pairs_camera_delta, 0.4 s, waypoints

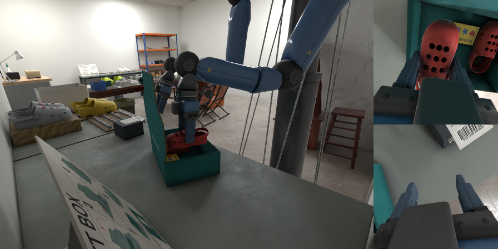R -142 -78 966, -31 93 21, -33 -31 89, 71. L -1 36 634, -1 95 32, -34 -30 89, 55. Base. Camera 387, -4 -94 -34

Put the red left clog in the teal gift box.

R: position x=+0 y=+0 z=+0 | L: position x=-5 y=+52 z=+16 rotation rx=+0.2 ry=-0.2 rz=+0.6 grip=-3 | base forward=+0 left=+0 turn_left=+0.0
